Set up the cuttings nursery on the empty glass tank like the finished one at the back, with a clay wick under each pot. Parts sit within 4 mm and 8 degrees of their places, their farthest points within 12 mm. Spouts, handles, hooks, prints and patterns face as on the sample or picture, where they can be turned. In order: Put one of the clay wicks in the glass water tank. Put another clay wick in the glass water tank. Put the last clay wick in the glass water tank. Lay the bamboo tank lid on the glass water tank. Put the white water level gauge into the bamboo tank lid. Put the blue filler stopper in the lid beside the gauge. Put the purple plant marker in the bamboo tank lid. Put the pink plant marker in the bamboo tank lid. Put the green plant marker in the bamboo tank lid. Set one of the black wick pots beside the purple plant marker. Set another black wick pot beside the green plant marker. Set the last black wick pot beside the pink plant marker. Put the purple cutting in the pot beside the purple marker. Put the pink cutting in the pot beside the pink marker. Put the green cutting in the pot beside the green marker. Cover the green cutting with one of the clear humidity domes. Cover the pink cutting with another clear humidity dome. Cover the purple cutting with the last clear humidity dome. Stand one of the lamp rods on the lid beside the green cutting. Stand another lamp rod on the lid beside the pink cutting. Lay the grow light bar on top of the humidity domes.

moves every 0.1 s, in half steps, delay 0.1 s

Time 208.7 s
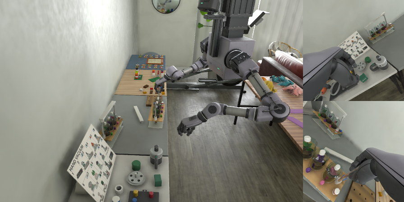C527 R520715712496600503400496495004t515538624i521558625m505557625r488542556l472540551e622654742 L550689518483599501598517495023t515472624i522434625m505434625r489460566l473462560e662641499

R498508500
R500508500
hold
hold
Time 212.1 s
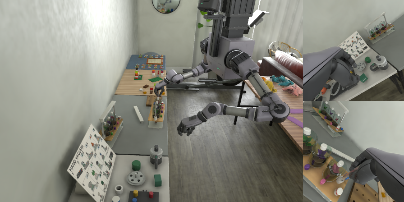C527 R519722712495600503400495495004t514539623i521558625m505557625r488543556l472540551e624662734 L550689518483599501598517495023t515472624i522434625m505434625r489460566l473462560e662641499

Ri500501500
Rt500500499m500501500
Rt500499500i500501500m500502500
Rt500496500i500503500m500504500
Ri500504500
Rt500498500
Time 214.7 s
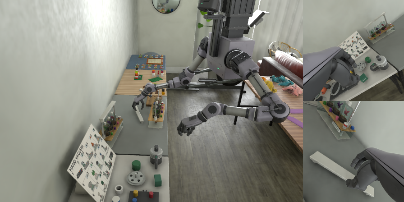C527 R474755698501600500404501473040t515519624i523574625m505574625r489541566l473538559e570675694 L550689518483599501598517495023t515472624i522434625m505434625r489460566l473462560e662641499

R502520502
hold
hold
hold
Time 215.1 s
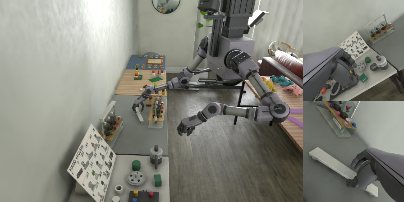C527 R474756698501600500404501473040t515519624i523574625m505574625r489541566l473538559e569674693 L550689518483599501598517495023t515472624i522434625m505434625r489460566l473462560e662641499

R500502500
R496512499500498502500
R494520499
R496526499
R498528500t500502500i500498500m500499500
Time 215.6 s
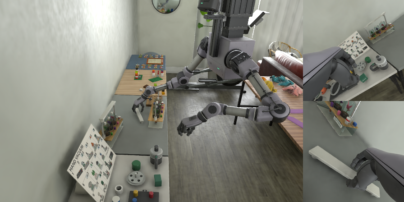C527 R473760698500600500404500472040t515519624i523574625m505574625r489541566l473538559e565673692 L550689518483599501598517495023t515472624i522434625m505434625r489460566l473462560e662641499

R500518500t500505500i500495500m500496500
R500508500
Rt500504500i500495500m500496500
Rt500503500i500495500m500496500
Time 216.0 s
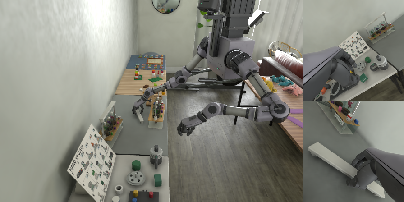C527 R473763698500600500404500472032t515523624i523570625m505570625r489541566l473538559e562671691 L550689518483599501598517495023t515472624i522434625m505434625r489460566l473462560e662641499

Rt500500501i500498500m500496500
Rt500499500i500501500m500496500
Rt501507498i500496499m500499499
Rt502519495i499490498m500494498r500500498l500500498
R500498502t503529491i499486496m500489496r500500497
R500494502t503529490i499485495m500487495l500500497
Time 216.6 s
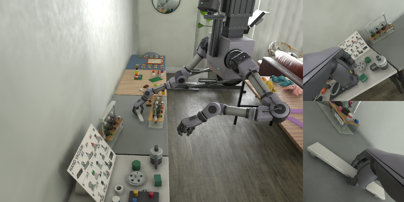C527 R473763698500600500404500472027t515525624i522567625m505567625r489541565l473538558e562671691 L550689518483599501598517495023t515472624i522434625m505434625r489460566l473462560e662641499

R498478500t503529490i499484495m500486495r500500497
R498458500r500500497l500500498
R500426500i499484495l500500498
R502400500r500500497l500500498
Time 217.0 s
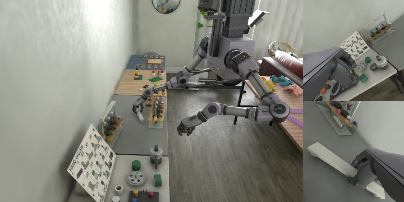C527 R473756698500600500404500472026t515526624i522567625m505567625r489541561l473538555e570675694 L550689518483599501598517495023t515472624i522434625m505434625r489460566l473462560e662641499

R502384498500500502500
R507380497499502504500r500501497l500501498
R525386492496508512500
R545390482495514519500
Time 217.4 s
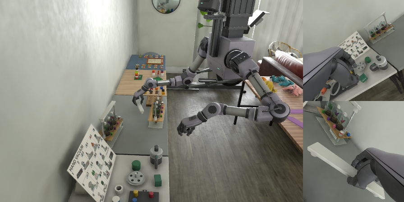C527 R474731697497600501404497474026t515526624i522567625m505567625r488541558l473539553e582677702 L550689518483599501598517495023t515472624i522434625m505434625r489460566l473462560e662641499

R571408474494518525500r500501499l500501498
R584424466492524527500
R593432461494528515500
R591434461496528497500
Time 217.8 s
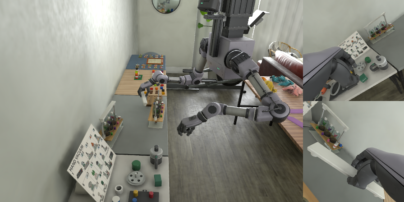C527 R492710690479598499403479492026t515526624i522567625m505567625r488542556l472540551e605681704 L550689518483599501598517495023t515472624i522434625m505434625r489460566l473462560e662641499

R582434464499526480500
R576442467499526467500
R554468474498520471500
R533498483499510480500
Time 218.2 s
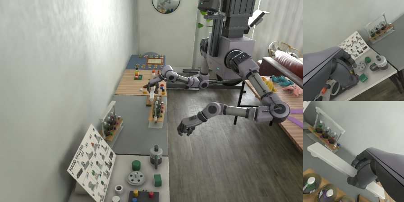C527 R507699684493600500401493510026t515526624i522567625m505567625r488542556l472540551e609684690 L550689518483599501598517495023t515472624i522434625m505434625r489460566l473462560e662641499

R515508492
R505506497501502496500
hold
hold
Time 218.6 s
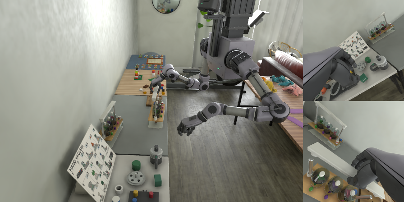C527 R511700682500600500401500513026t515526624i522567625m505567625r488542556l472540551e609685687 L550689518483599501598517495023t515472624i522434625m505434625r489460566l473462560e662641499

hold
hold
R502502500
R506502499
R508504499
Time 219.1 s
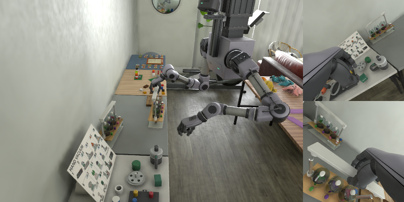C527 R511701682500600500401500513026t515526624i522567625m505567625r488542556l472540551e609685687 L550689518483599501598517495023t515472624i522434625m505434625r489460566l473462560e662641499

R508504499
R508504499
R508504497502500500500
R508506497
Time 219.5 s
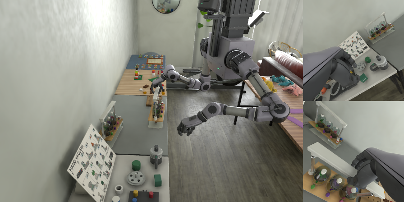C527 R513702682500600501401500513026t515526624i522567625m505567625r488542556l472540551e612685686 L550689518483599501598517495023t515472624i522434625m505434625r489460566l473462560e662641499

R508506497
R506506499
R504508501
R502510500
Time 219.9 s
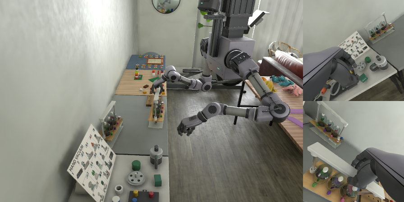C527 R515704682500600501401500513026t515526624i522567625m505567625r488542556l472540551e614685685 L550689518483599501598517495023t515472624i522434625m505434625r489460566l473462560e662641499

R500510500
R500510500
R500510500
R502510500
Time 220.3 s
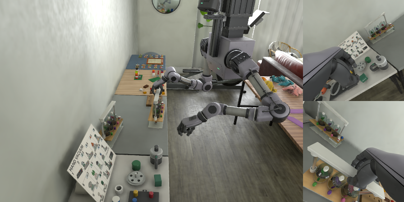C527 R515706682500600501401500513026t515526624i522567625m505567625r488542556l472540551e615685685 L550689518483599501598517495023t515472624i522434625m505434625r489460566l473462560e662641499

R502510500
R502510500
R502510500
hold
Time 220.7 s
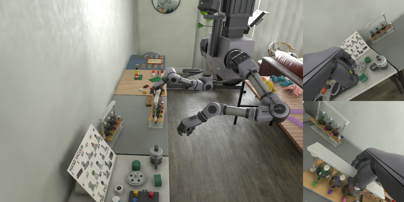C527 R515708682500600501401500513026t515526624i522567625m505567625r488542556l472540551e616685685 L550689518483599501598517495023t515472624i522434625m505434625r489460566l473462560e662641499

hold
R502502500
R504502501
hold
hold
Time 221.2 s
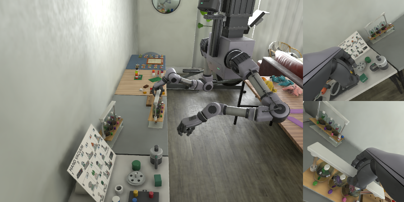C527 R515708682500600501401500513027t515526624i522567625m505567625r488542556l472540551e616685685 L550689518483599501598517495023t515472624i522434625m505434625r489460566l473462560e662641499

hold
Rt502515496i499492498m500493497
Rt500501500i500499500m500499500
Rt500499500i500501500m500501500
hold
Rt500500499i500501500m500501500
R500502500t500499500i500501500m500501500
Rt500497500i500503500m500503500
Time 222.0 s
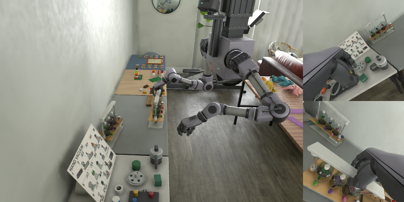C527 R515708682500600501401500513031t515524624i522569626m505569625r488542556l472540551e617685685 L550689518483599501598517495023t515472624i522434625m505434625r489460566l473462560e662641499

Rt500496500i500503500m500503500
R500492500i500504500m500504500r500499501l500499501
R500476500t500497500i500503500m500503500r500499505l500499504
R510458497r500499505l501498505
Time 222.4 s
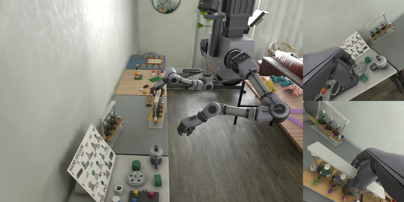C527 R516707682500600501401500513038t515520624i523573626m505573625r488542557l472539551e616685685 L550689518483599501598517495023t515472624i522434625m505434625r489460566l473462560e662641499

R529442496i500501500m500501500r500499506l500498505
R539448496t500497501i500503500m500503500r500499505l500499505
R537464495t500494501i501506500m500506500r500499504
R527480496t500491500i501509500m500509500
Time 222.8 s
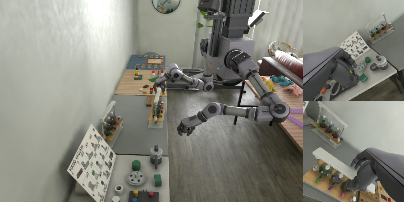C527 R522696681500600501401499513046t514516625i523577626m505577625r489540565l473537559e618685681 L550689518483599501598517495023t515472624i522434625m505434625r489460566l473462560e662641499

R512492498
hold
hold
hold
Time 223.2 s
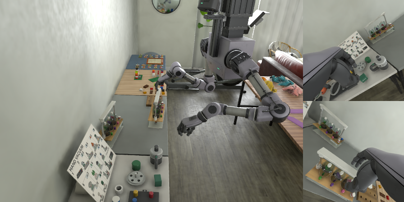C527 R524695681500600501401500513060t514509624i524584626m505584625r489540566l473537559e619685680 L550689518483599501598517495023t515472624i522434625m505434625r489460566l473462560e662641499

hold
hold
hold
hold
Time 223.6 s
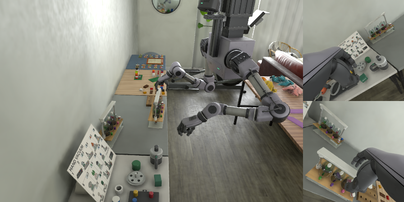C527 R524695681500600501401500513060t514509624i524584626m505584625r489540566l473537559e619685680 L550689518483599501598517495023t515472624i522434625m505434625r489460566l473462560e662641499

hold
hold
hold
hold
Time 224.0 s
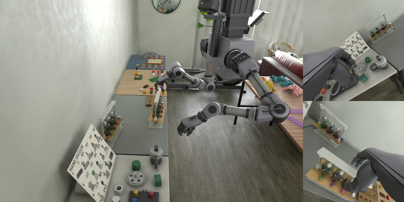C527 R524695681500600501401500513060t514509624i524584626m505584625r489540566l473537559e619685680 L550689518483599501598517495023t515472624i522434625m505434625r489460566l473462560e662641499

done
